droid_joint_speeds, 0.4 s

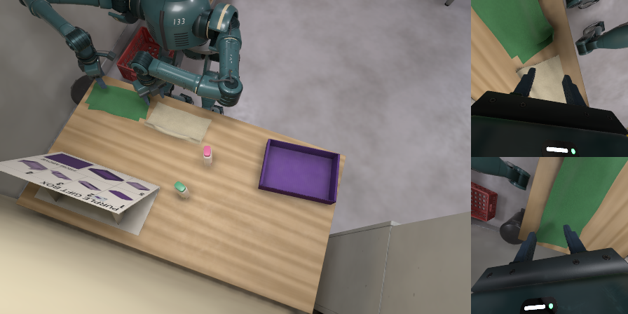R joints 116 55 -102 124 -74 88 -59, 366 -198 898, 4 2 -100, 81 59 4, 54. L joints 98 24 -82 111 -82 97 -38, 372 36 898, 3 -1 -100, -80 59 -3, 54. Torso joints 248. Base. Camera 859 491 1883, -34 -6 -94, -32 94 5

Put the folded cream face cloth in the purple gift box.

[-0.02, -0.28, 0.01, -0.22, 0.11, 0.02, -0.65, 0.51, -0.04, 0.23, 0.07, -0.04, 0.05, 0.11, -0.92, 0.48, 0.000, 0.000, 0.000, 0.000]
